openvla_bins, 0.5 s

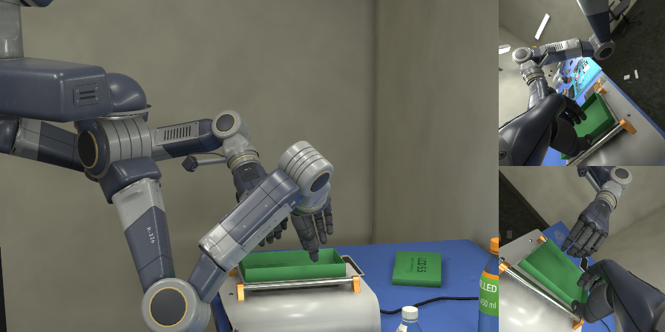R 112 149 1500, 25 89 39, -13 -37 92, 28, tips 15 26 124, 21 68 125, 4 68 125, -12 69 122, -28 71 109. L 24 135 1579, 29 96 7, -12 -4 99, 28, tips 15 -26 124, 21 -68 125, 4 -68 125, -12 -69 122, -28 -71 109. Camera 611, -1 -98 -21

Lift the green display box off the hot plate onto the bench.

128 153 133 128 126 128 74 128 128 128 128 128 128 128 128 128 128 128 128 128 128 128 128 154 133 127 127 128 73 128 128 128 128 128 128 128 128 128 128 128 128 128 128 128
